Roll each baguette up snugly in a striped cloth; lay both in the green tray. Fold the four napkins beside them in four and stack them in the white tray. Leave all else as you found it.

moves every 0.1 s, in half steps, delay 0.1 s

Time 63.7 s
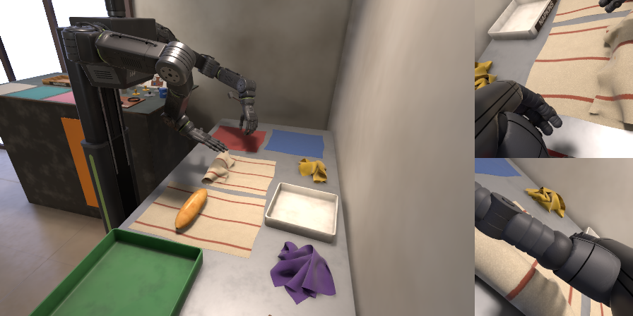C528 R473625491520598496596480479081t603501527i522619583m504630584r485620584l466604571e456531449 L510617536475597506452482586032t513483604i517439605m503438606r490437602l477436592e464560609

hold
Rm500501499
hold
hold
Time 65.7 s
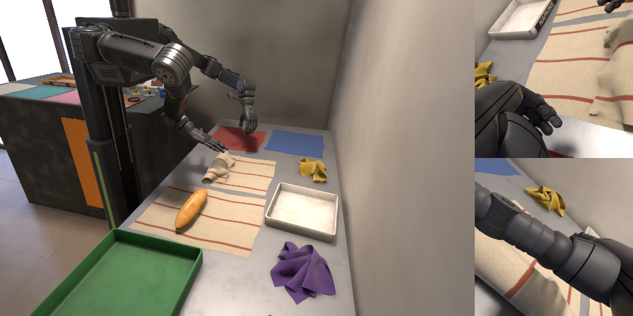C528 R472625491519598496596480480081t603501527i522619583m504632582r485620584l466605569e454532448 L510617536475597507452482586032t513483604i517439605m503438606r490437602l477436592e467562612

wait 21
R506498490e492502482
R518496478e483504462
R533492459e469504435
R546490446e458504422
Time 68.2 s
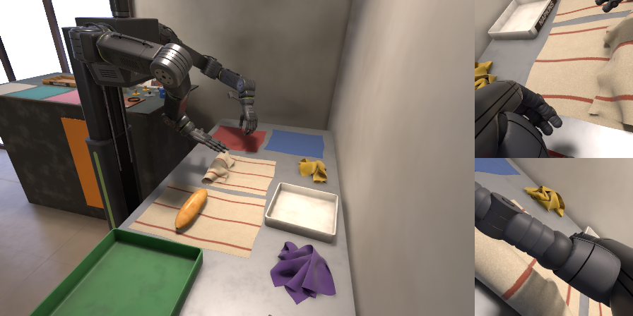C528 R474625490519598496596480480081t603501527i522619583m504632582r485620584l466605569e453532446 L510617536475597507452482586032t513483604i517439605m503438606r490437602l477436592e467562613

R545492448500500500500e456508425
R535494456e463506441
R521496473500500500500e475508464
hold
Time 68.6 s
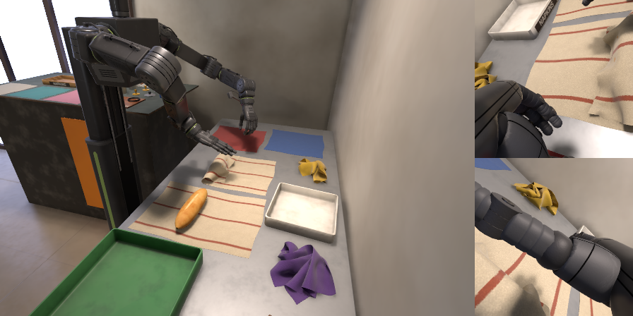C528 R481624482519598496596481480081t603501527i522619583m504632582r485620584l466605569e446533434 L510617535475597507452482586032t513483604i517439605m503438606r490437602l477436592e467562612

hold
hold
hold
Re486518485
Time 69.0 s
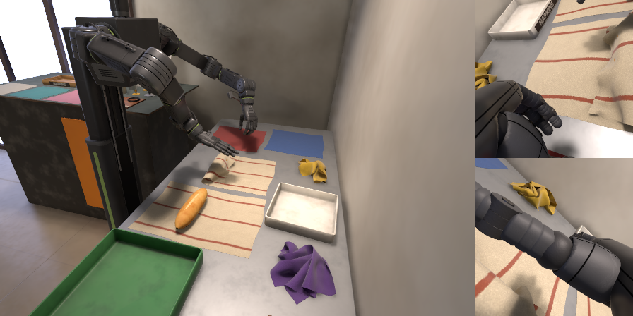C528 R482624480519598496596481480081t603501527i522619583m504632582r485620584l466605569e445534432 L510617536475597507452482586032t513483604i517439605m503438606r490437602l477436592e467562612

Re458550461
Re430582445
Re413600446
Re407606457
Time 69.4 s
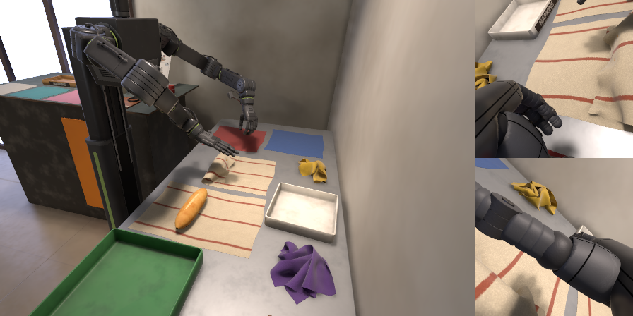C528 R482624481518598496596481480081t603501527i522619583m504632582r485620584l466605569e439540427 L510617536475597507452482586032t513483604i517439605m503438606r490437602l477436592e467562613

Re403606471
Re404604485
Re406600498
Re407596512
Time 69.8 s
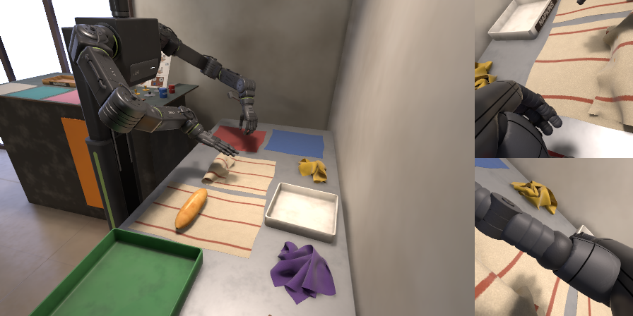C528 R482624481518598496596481480081t603501527i522619583m504632582r485620584l466605569e424558421 L510617535475597507452482586032t513483604i517439605m503438606r490437602l477436592e467562613

Re409594525
Re409592537
Re411592549
Re411590564
